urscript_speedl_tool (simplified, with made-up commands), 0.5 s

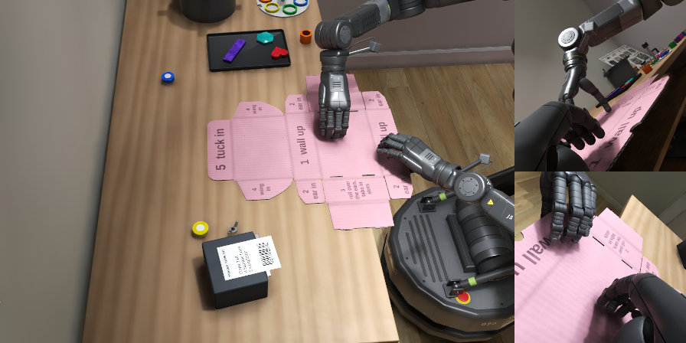R 208 1014 979, 0 100 2, 7 2 -100, 71, tips 15 4 125, 21 90 125, 4 90 125, -12 91 122, -28 92 108. L 347 1034 879, -45 76 47, 52 65 -54, 60, tips 15 -9 125, 21 -84 125, 4 -84 125, -12 -85 122, -27 -87 110. Base. Camera 1836, 0 78 63, 100 0 0

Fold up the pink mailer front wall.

right: speedl(in_tool([0.003, 0.001, 0.036, 0.00, 0.00, 0.00]), a=5)
right: rq_move(65)
right: set_thumb([0.000, 0.000, 0.000])
right: set_index([0.000, 0.000, 0.000])
right: set_middle([0.000, 0.000, 0.000])
right: set_ring([0.000, 0.000, 0.000])
right: set_little([0.000, 0.000, 0.000])
left: speedl(in_tool([0.001, -0.010, -0.013, 0.00, 0.00, 0.00]), a=5)
left: rq_move(95)
left: set_thumb([0.000, 0.000, 0.000])
left: set_index([0.000, 0.000, 0.000])
left: set_middle([0.000, 0.000, 0.000])
left: set_ring([0.000, 0.000, 0.000])
left: set_little([0.000, 0.000, 0.000])
set_base([0.000, 0.000, 0.000])
